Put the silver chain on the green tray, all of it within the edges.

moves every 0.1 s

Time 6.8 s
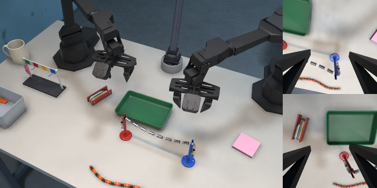C546 R477679442499600501595501470066 L539680406501600501595499469066

R501492499498500499500 L499491500499500502500
R494492502 L496491499499496503500
R482490507 L491490498499490504500
R468488514 L485488496498484505500
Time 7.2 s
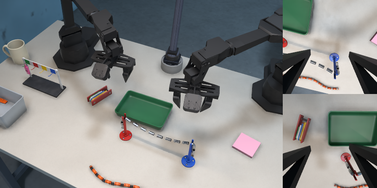C546 R475680443498600502596503471066 L538679405500600500597500475066

R456482519 L481489495498481505500
R450481522 L478490495498479505500
R448483524 L477490496498478505500
R452486522 L477491496498478505500
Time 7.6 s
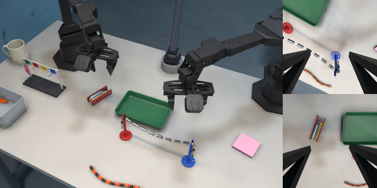C546 R460677450499600502595502470066 L532678404496600499600504500066

R460488518 L477491496498478505500
R472490513 L478492495498478505500
L478492495498478506500
L479494494498478506500
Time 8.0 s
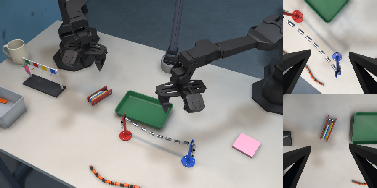C546 R451676454499600502595502470066 L525678402493600496596507527066

L479495494498478506500
L478497493498478506500
L478499494498478506500
L479501494498478506500
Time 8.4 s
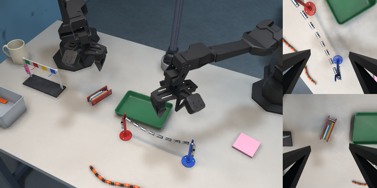C546 R451677455499600502595502470066 L519680400491599493585511551066

L480502494497478506500
L482504494497477506500
L484505494497477506500
L486507494498478506500
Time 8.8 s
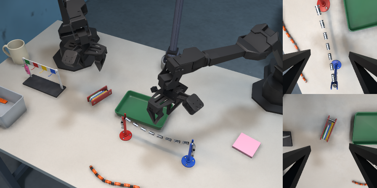C546 R451677455499600502595502470066 L515684399490599489568515572066

L488508494498478506500
L490509494498479505500
L492509495498481505500
L495507497498487503500
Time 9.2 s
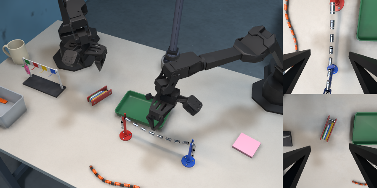C546 R451677455499600502595502470066 L512688397488598486548518586066

L496502498
hold
hold
L498497500499499502487
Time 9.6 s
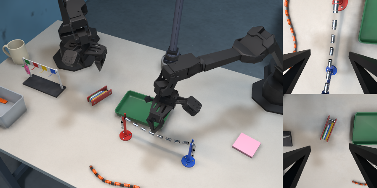C546 R451677455499600502595502470066 L512690397489598485545519587066

L496507498
L495519497499500502478
L495526496
L496528495499500501482
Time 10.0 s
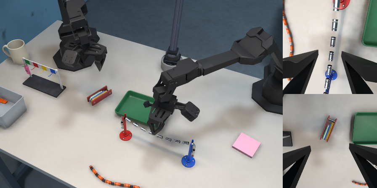C546 R451677455499600502595502470066 L511697396488598485545519587035

L497521495
L498514495
hold
hold
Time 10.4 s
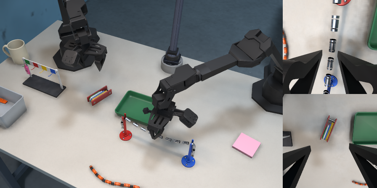C546 R451677455499600502595502470066 L510703396488598484545519587026

hold
L499496497499500501474
hold
hold
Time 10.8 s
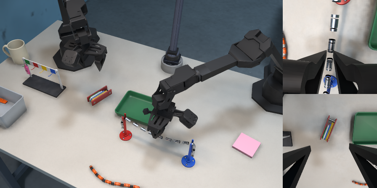C546 R451677455499600502595502470066 L510703396489598485545519587009

hold
L499493497
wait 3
L499480497497500505500
L498465497496500508500
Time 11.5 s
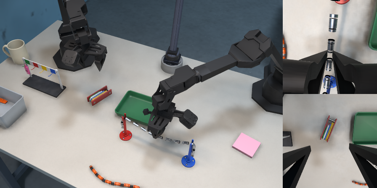C546 R451677455499600502595502470066 L511704396489598485545519587009

L497443498494500512500
L496419498493500516500
L497408501493500517500
L498406504494500517500
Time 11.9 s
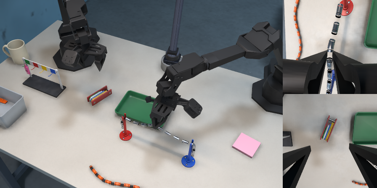C546 R451677455499600502595502470066 L510687395478595480542528586009

L498408508496501515500
L498408513497501514500
L499411523499502512500
L500416534501503510500
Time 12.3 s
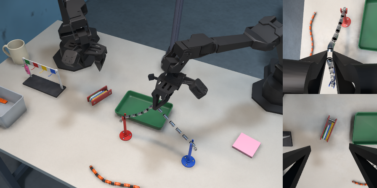C546 R451677455499600502595502470066 L509667399469593479540533586009

L501428549504503507500
L501444560505503505500
L502463565506503503500
L502477563506503502500
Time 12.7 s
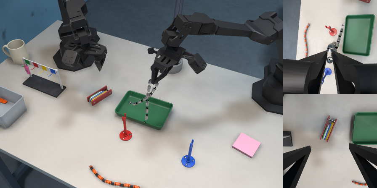C546 R451677455499600502595502470066 L509656416467594487542527587009

L503487555505503501500
L505493544504502500500
L505493533503501501500
L505490524502501502500
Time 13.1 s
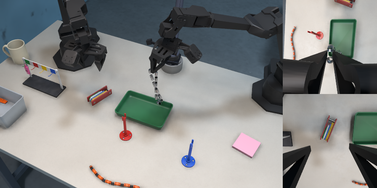C546 R451677455499600502595502470066 L509659430471595492544520587009

L504486515
L503483508500500504500
hold
hold
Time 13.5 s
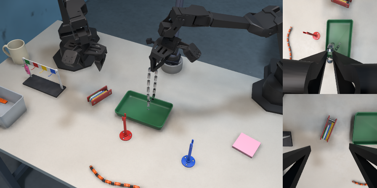C546 R451677455499600502595502470066 L509660433472596493545519587009

hold
hold
hold
hold
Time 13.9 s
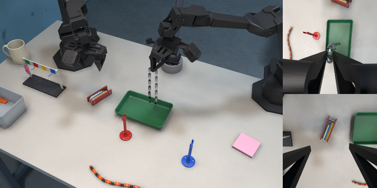C546 R451677455499600502595502470066 L509660433472596493545519587009

hold
hold
hold
hold
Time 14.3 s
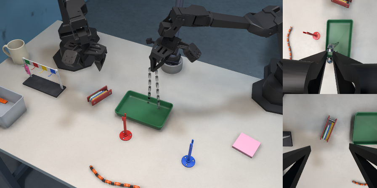C546 R451677455499600502595502470066 L509660433472596493545519587009

hold
hold
hold
hold
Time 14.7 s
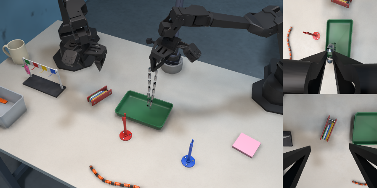C546 R451677455499600502595502470066 L509660433472596493545519587009

hold
hold
hold
hold
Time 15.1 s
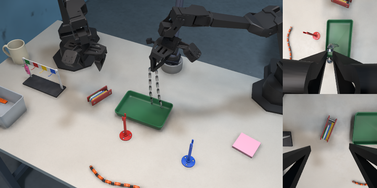C546 R451677455499600502595502470066 L509660433472596493545519587009

hold
hold
hold
hold
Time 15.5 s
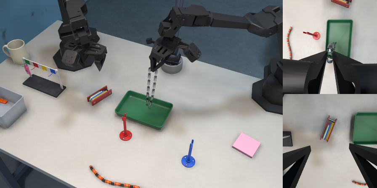C546 R451677455499600502595502470066 L509660433472596493545519587009

hold
hold
hold
hold
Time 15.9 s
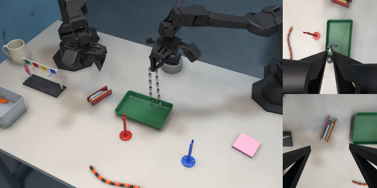C546 R451677455499600502595502470066 L509660433472596493545519587009

hold
hold
hold
hold
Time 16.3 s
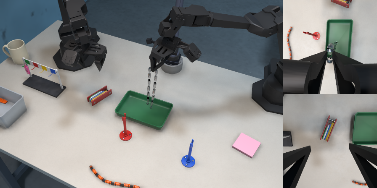C546 R451677455499600502595502470066 L509660433472596493545519587009

hold
hold
hold
hold
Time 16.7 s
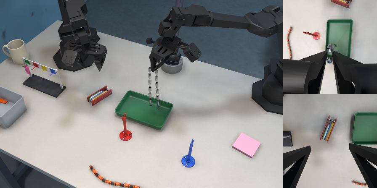C546 R451677455499600502595502470066 L509660433472596493545519587009

hold
hold
hold
hold
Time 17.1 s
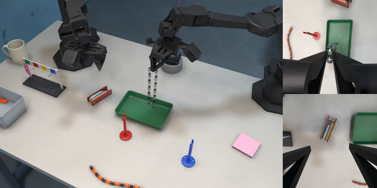C546 R451677455499600502595502470066 L509660433472596493545519587009

hold
hold
hold
hold
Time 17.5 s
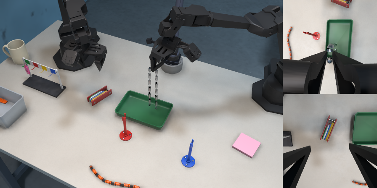C546 R451677455499600502595502470066 L509660433472596493545519587009

hold
hold
hold
hold
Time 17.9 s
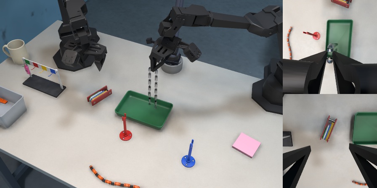C546 R451677455499600502595502470066 L509660433472596493545519587009

hold
hold
hold
hold
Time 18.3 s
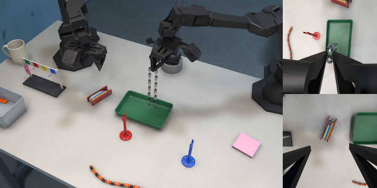C546 R451677455499600502595502470066 L509660433472596493545519587009

hold
L502494502500500504500
L502509502
L499525503500500503500
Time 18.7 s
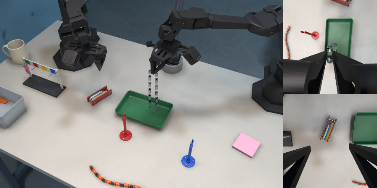C546 R451677455499600502595502470066 L509665433472596494545519587009

L496534504500500503500
L492539506500500502500
L488542509
L482547510501501501500
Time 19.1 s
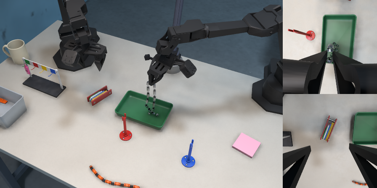C546 R451677455499600502595502470066 L507679434472596494544518588009

L478553511501501499500
L475552510
L473549511501500499500
L469544512
